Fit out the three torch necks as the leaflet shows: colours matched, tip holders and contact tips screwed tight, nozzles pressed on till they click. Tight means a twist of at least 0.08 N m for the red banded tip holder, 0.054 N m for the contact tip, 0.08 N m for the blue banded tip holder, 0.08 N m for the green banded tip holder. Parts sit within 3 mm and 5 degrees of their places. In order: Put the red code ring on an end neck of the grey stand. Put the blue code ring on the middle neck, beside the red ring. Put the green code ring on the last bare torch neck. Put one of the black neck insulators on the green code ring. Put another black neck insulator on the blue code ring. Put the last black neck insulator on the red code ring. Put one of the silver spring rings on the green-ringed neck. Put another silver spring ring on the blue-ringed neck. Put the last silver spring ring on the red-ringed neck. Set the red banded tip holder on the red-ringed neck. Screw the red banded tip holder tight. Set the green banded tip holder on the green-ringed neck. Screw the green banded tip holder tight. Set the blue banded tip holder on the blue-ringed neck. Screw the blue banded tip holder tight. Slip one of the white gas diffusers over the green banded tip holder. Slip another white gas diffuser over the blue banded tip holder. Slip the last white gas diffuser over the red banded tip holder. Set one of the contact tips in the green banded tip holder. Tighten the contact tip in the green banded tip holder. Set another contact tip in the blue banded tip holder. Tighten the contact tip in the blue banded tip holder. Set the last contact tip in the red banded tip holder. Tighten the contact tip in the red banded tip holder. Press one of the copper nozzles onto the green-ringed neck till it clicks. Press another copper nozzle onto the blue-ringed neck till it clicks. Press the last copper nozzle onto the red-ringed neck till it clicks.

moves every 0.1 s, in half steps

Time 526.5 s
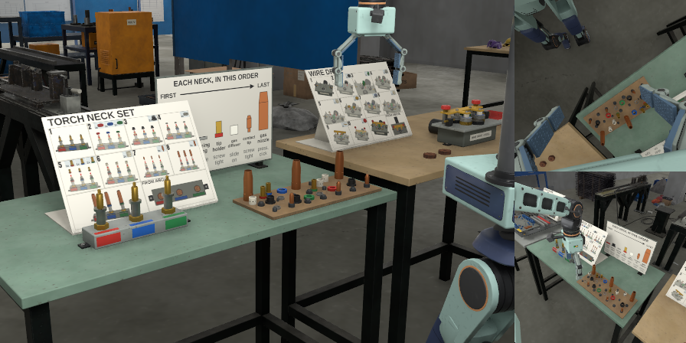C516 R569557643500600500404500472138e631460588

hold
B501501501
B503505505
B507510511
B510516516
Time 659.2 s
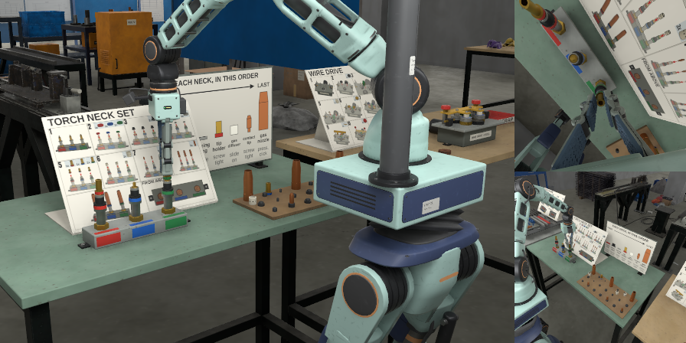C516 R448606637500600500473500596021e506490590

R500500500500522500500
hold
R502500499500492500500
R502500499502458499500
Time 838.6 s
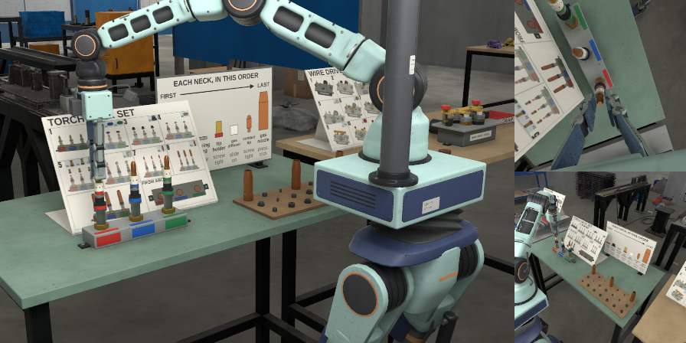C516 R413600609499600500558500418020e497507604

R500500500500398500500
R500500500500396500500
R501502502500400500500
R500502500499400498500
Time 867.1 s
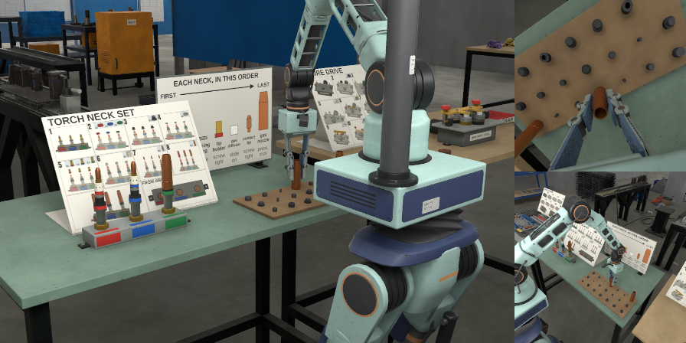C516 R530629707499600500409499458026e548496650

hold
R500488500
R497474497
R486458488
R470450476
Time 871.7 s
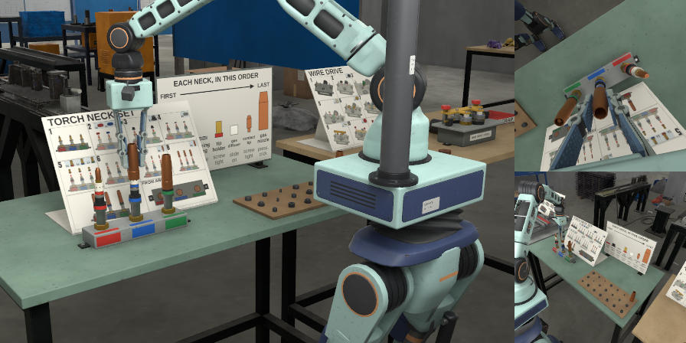C516 R430598623500600500409500458026e507492601

R500526500
R500528500
R500528500
R502526499
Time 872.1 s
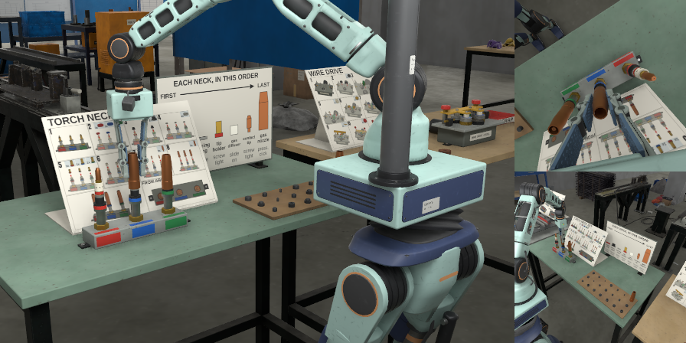C516 R430604623500600500409500458026e505494601

R500528500
R500528500
R500530500
R500530500
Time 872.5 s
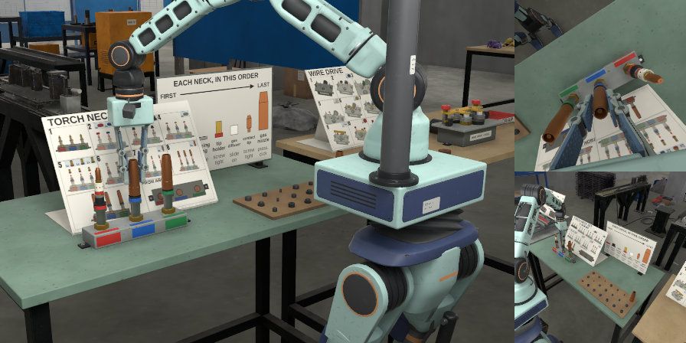C516 R430607623500600500409500458026e504496601

R502522499
hold
hold
R501506498
R501498498
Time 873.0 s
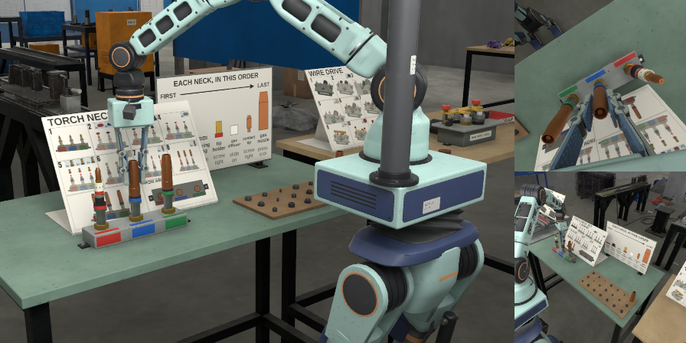C516 R430608623499600500409499458026e504496601

R501496498
hold
hold
R502496499500500500510
hold
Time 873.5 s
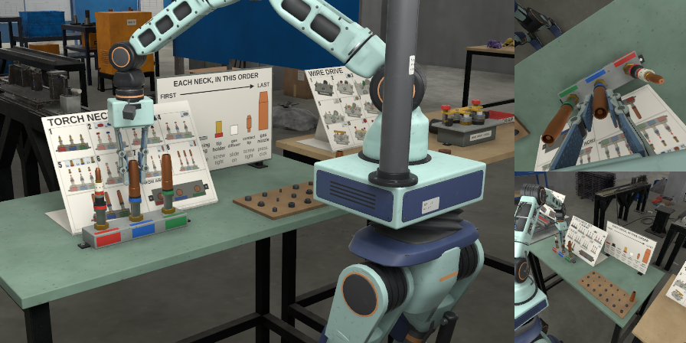C516 R430608623499600500409499458026e504495601

hold
hold
R498490501
R498474501
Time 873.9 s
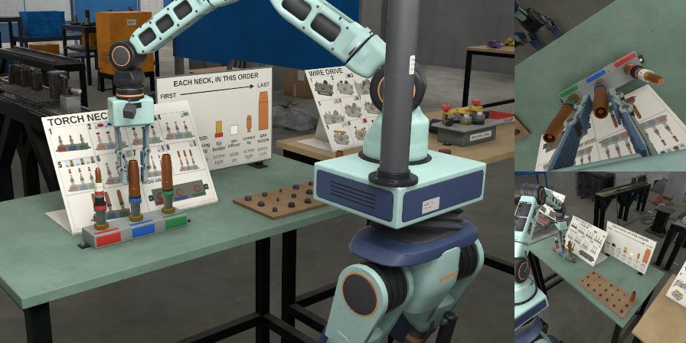C516 R430606623500600500409500458036e504495601

R500450500
R500430500
R508430506
R522450517
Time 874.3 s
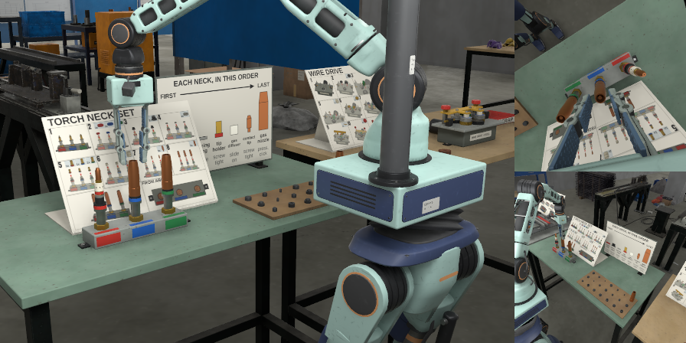C516 R431593624499600500409499458036e508489600

R544470537
R570486561
R589498576
R597504582
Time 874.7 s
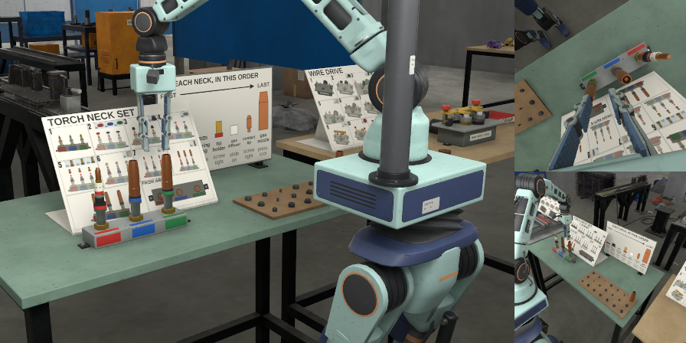C516 R445590635499600500409499458036e518482604

R602508584
R603510586
R600514585
R600516583
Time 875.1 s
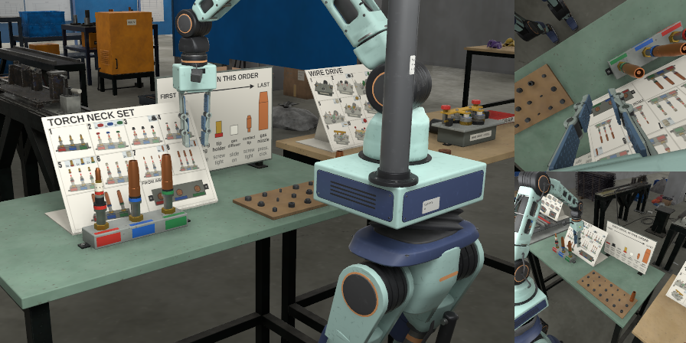C516 R467592654499600500409499458036e528476611

R600516583
R602516584
R603518586
R600518583
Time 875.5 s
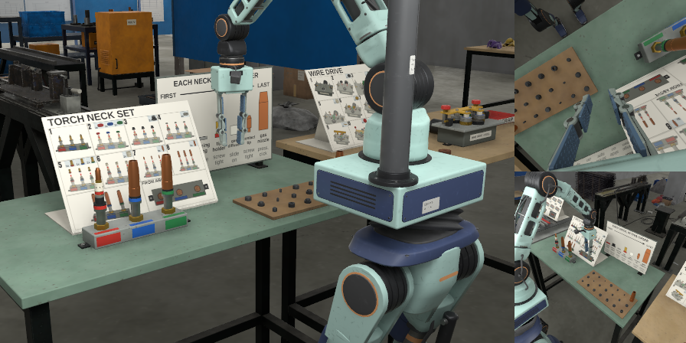C516 R489595672499600500409499458036e537475619

R602520584
R600520583
R600520583
R600520583
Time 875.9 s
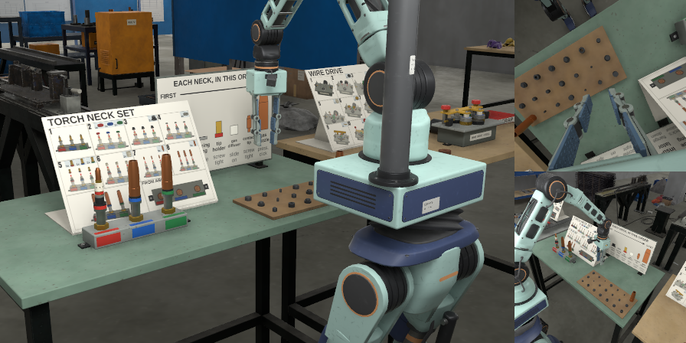C516 R511600690499600500409499458036e544477629

R602522584
R602524582
R602524582
R602524584
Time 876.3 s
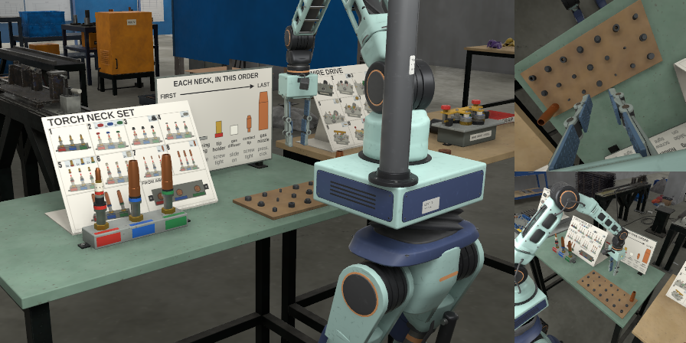C516 R533605708499600499409499458036e552483641

R600524583
R602526582
R596526578
R583524569
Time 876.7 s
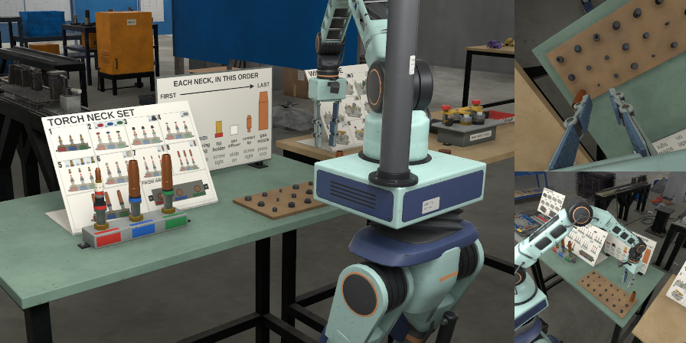C516 R554610726499600499409499458036e561494653

R561520551
R538514530
R519508515
R506502507
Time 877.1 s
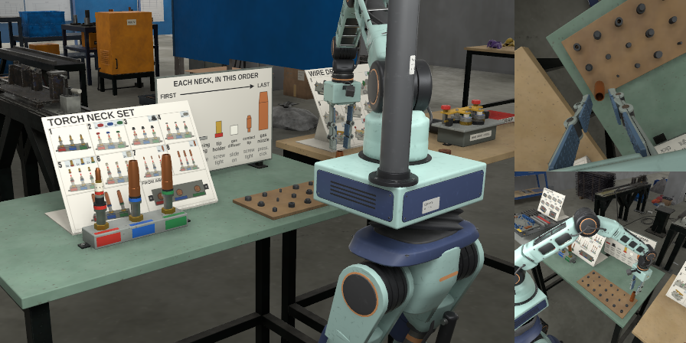C516 R564613734499600500409499458036e566501658

R501502504
hold
R500500500
hold
hold
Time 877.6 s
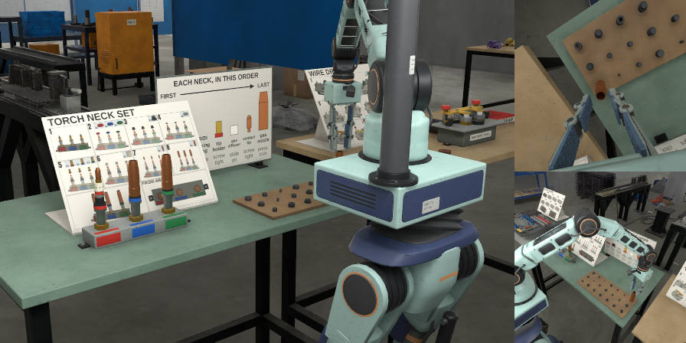C516 R564614734499600500409499458036e566501658

R498510499
R498522499
R498538499
R500548500
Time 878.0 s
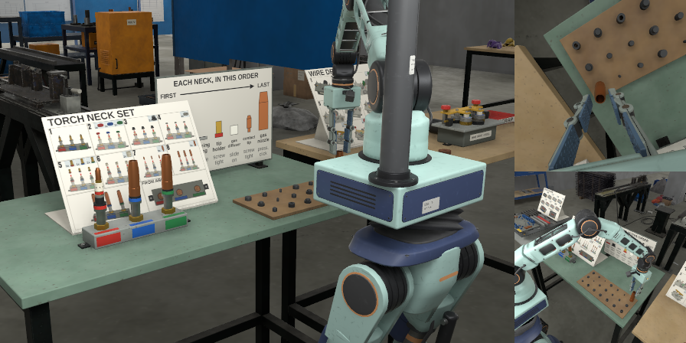C516 R564618734499600500409499458036e566503659

R500552500
R501548502
R500536500
R500518500
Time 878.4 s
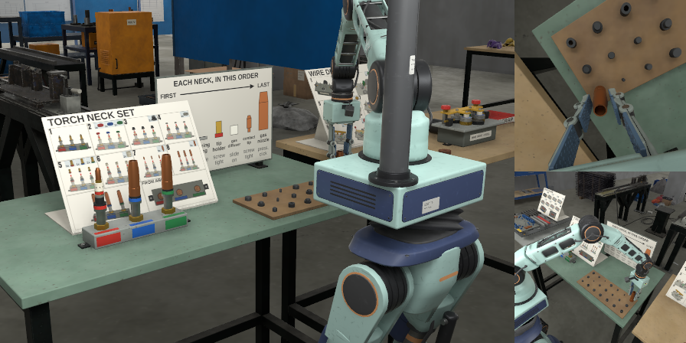C516 R564628734499600500409499458036e566509662

R500508500
R500504500
hold
R500500500500500500478
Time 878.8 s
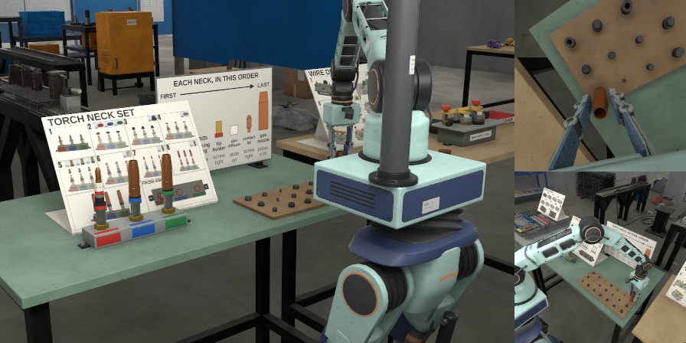C516 R564629734499600500409499458036e566509663

hold
hold
hold
hold
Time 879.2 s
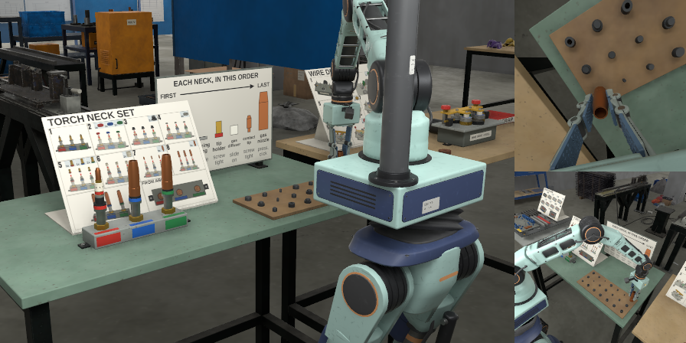C516 R564629734499600500409499458026e566509663

hold
hold
hold
R500488500
R498472499
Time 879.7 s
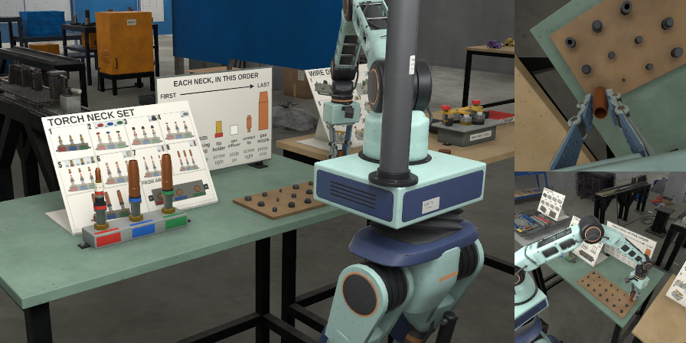C516 R564628734499600500409499458026e566509662

R486456488
R469448472
R442442453
R420440436
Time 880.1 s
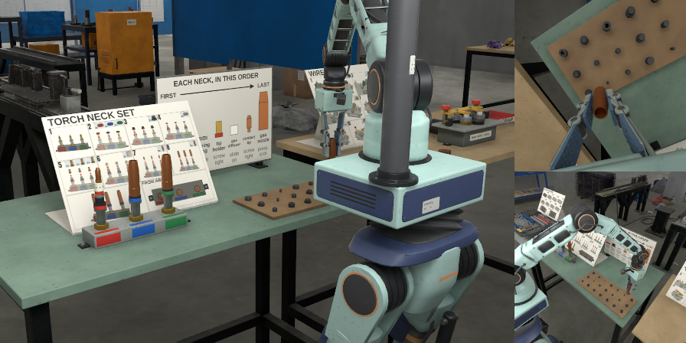C516 R555616727499600501409500458026e562498656

R409446427
R406452424
R403458420
R403460420
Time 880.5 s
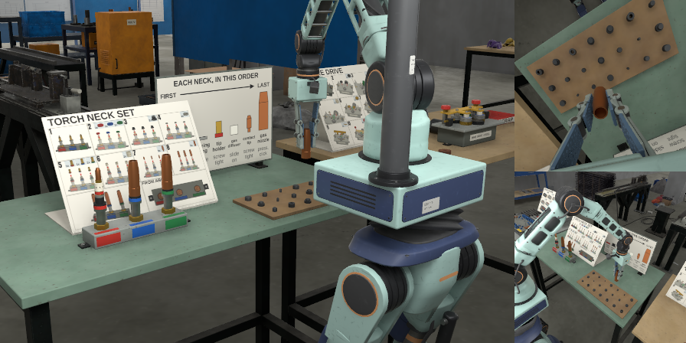C516 R534606710500600501409500458026e553485643

R401464421
R401466421
R401466419
R401468421
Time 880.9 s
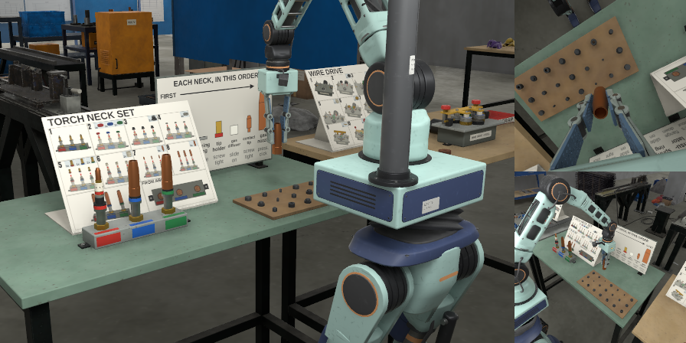C516 R513599692500600501409500458026e546478630

R401470419
R400470417
R403472418
R401472419
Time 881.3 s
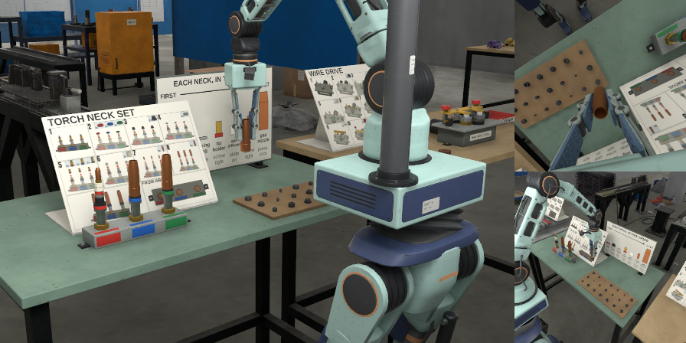C516 R492593675500600500409500458026e539474620

R398474418
R401476419
R403476418
R403478418
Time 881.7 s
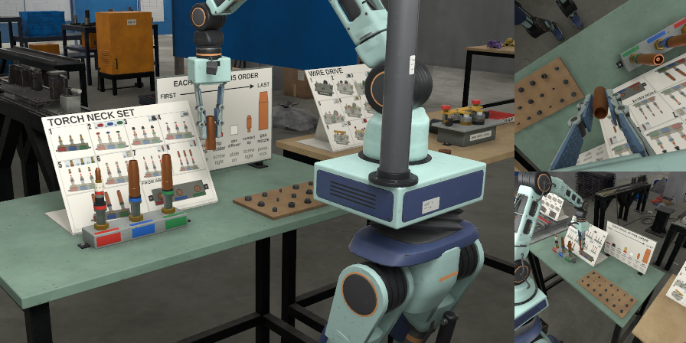C516 R470587657500600500409500458026e532474612

R400480417
R400480417
R400482417
R401484419
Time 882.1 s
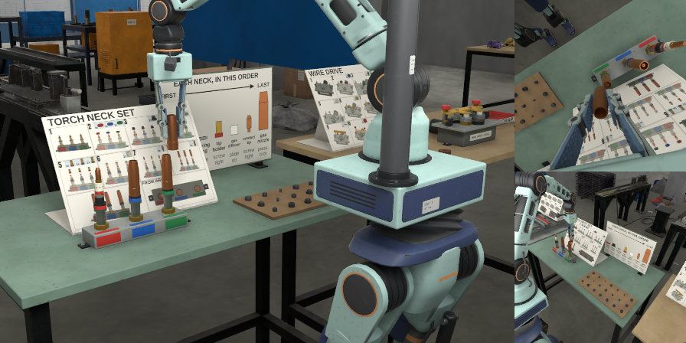C516 R449583639500600500409500458026e523478606

R400486417
R400488417
R402492416
R402498416
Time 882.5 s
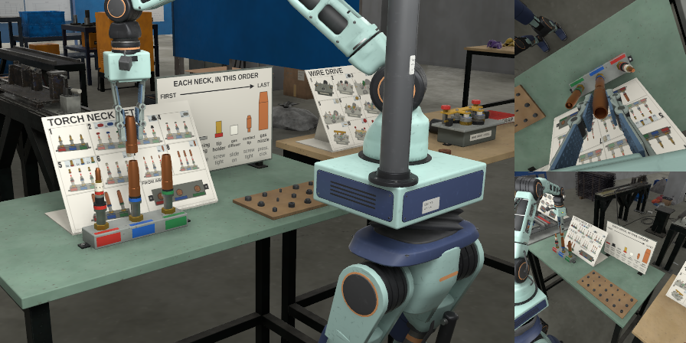C516 R427581621500600500409500458026e510487600

R411506424
R425512439
R453516460
R478516482
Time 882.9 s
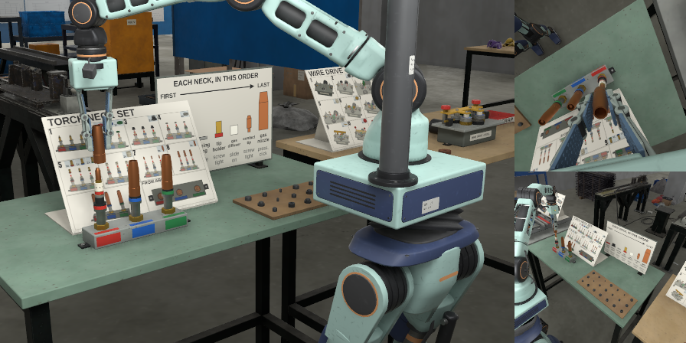C516 R413584610500600500409500458026e499500595

R493510496
R498504499
hold
R500500500
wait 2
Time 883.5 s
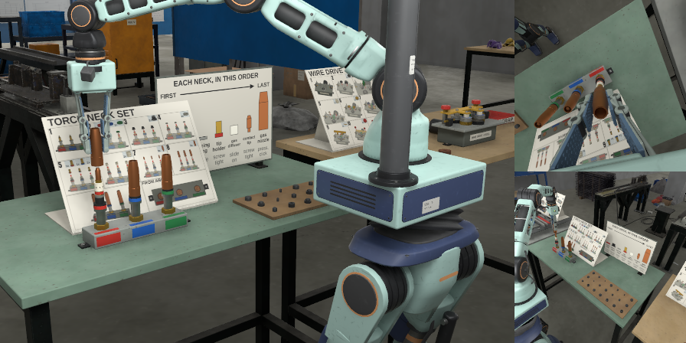C516 R413585609499600500409499458026e498501594

R500508500
R500520500
R500536500
R500544500
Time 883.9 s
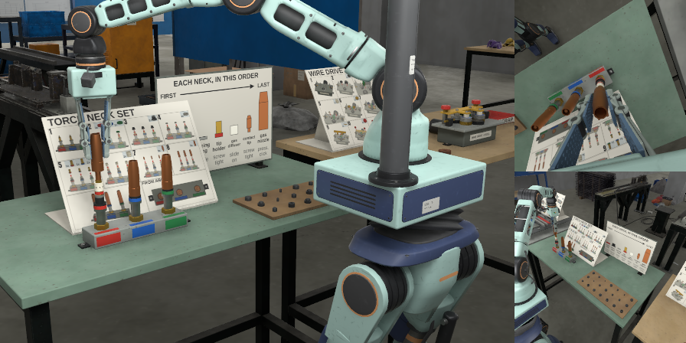C516 R413589609500600500409500458026e497503595

R500536500501500502500
R500524500
R500514500
R500514500
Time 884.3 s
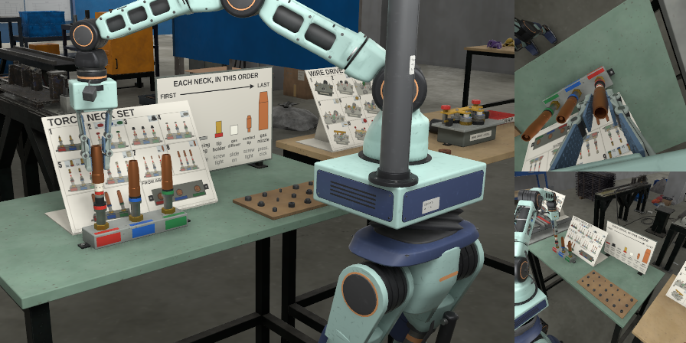C516 R413595609499600500409499458026e497504595

hold
R500502500
hold
hold
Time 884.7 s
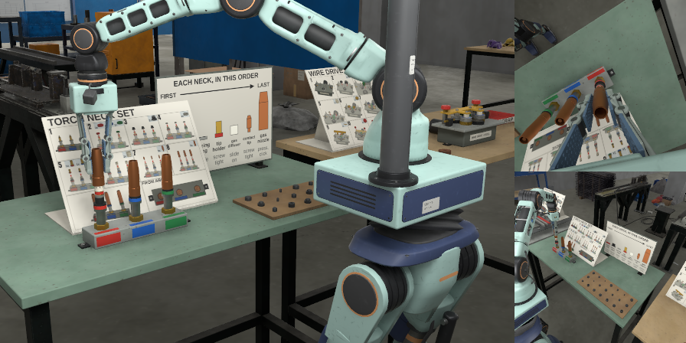C516 R413597609499600500409499458026e497504595

R500508500
R500518500
R500526500
R500528500
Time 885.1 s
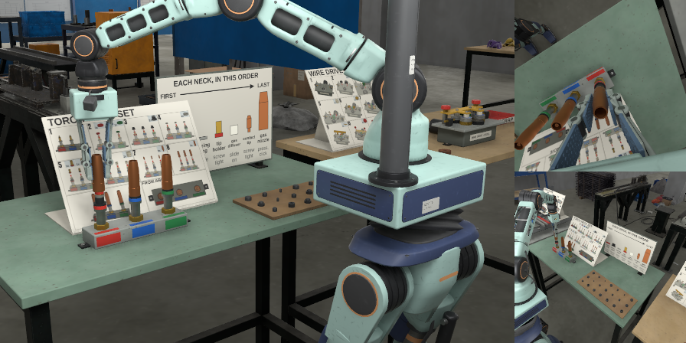C516 R413601609499600500409499458026e496505595

R500528500
R500526500
R500526500
R500528500
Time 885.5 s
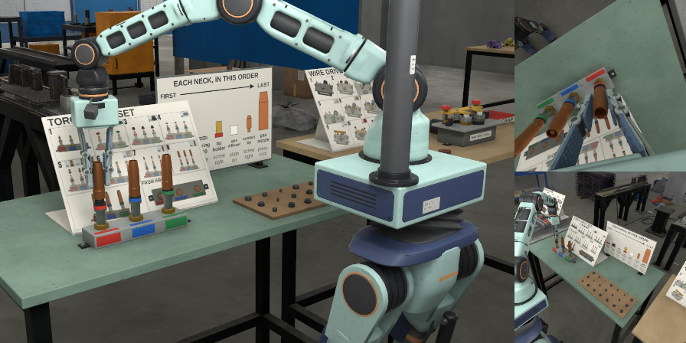C516 R413605609498600500409499458026e495507595

R500532500
R500534500
R500524500
hold
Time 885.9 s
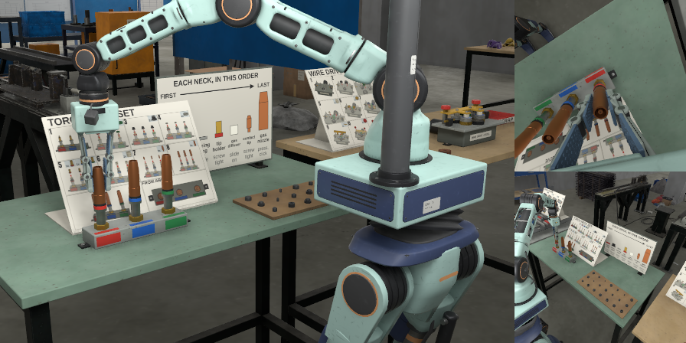C516 R413607609498600500409499458026e494509595

hold
R500506500
R500498500
R502496499
hold
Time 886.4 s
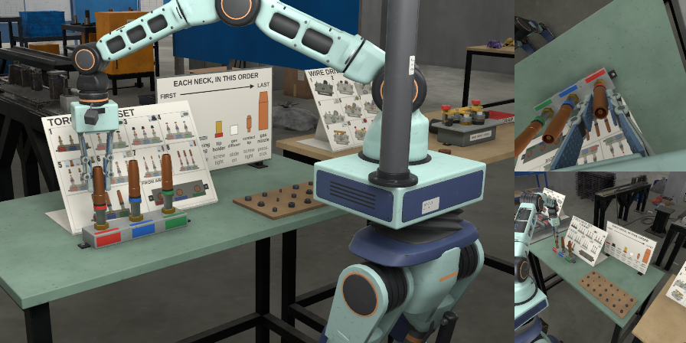C516 R413607609499600500409499458026e495508595

hold
R500496500499500498520
hold
hold
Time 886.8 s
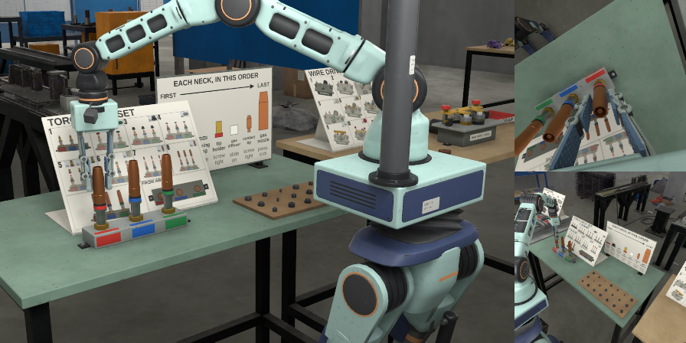C516 R413607609499600500409499458038e494508595

hold
hold
hold
R500494500
R500482500
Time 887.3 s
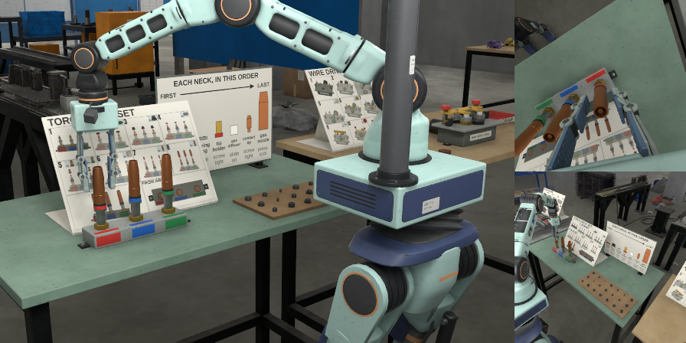C516 R413606609499600500409499458046e495508595

R500462500
R502442499
R501422498
R501410498
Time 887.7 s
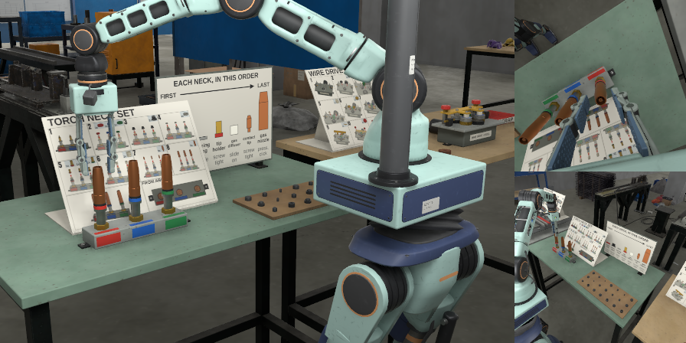C516 R413595609499600500409499458046e497504595

R507414489
R518432478
R532452461
R545470447
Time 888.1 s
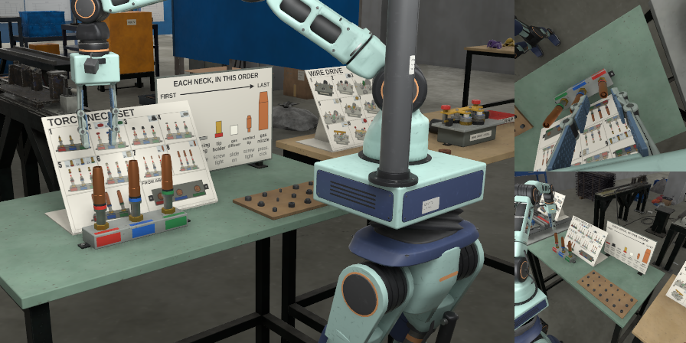C516 R417579604499600500409499458046e503494592

R543484450500500500500
R532492461
R517498480
R506500492
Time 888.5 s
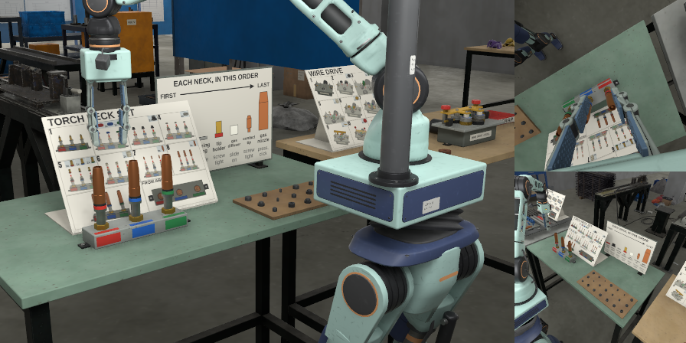C516 R424577596499600500409499458046e509486588

hold
hold
hold
hold
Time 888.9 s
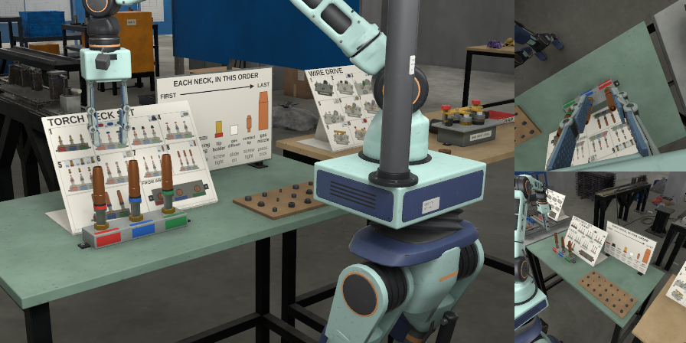C516 R424577596499600500409499458046e509486588

hold
hold
hold
hold
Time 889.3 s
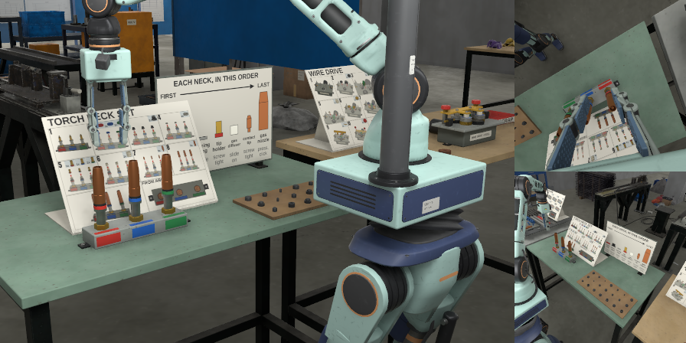C516 R424577596499600500409499458046e509486588

done
